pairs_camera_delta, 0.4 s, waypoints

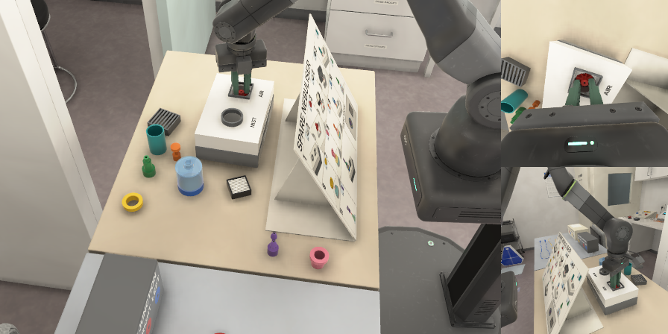R -23 -191 1262, -1 65 76, 98 -15 14, 16. Base. Camera 1737, 1 -65 -76

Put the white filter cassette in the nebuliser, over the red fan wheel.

position x=+1 y=-16 z=-19 | base forward=+0 left=+0 turn_left=+0.0
